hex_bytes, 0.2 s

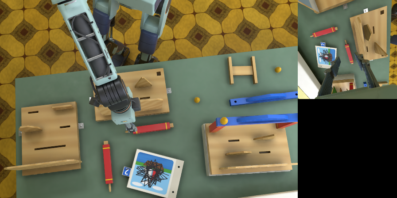R -58 994 188, 12 99 -7, -12 8 99, 57. Camera 1194, 0 97 25, 100 0 0

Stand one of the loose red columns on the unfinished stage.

7E072C8698B05D180096F
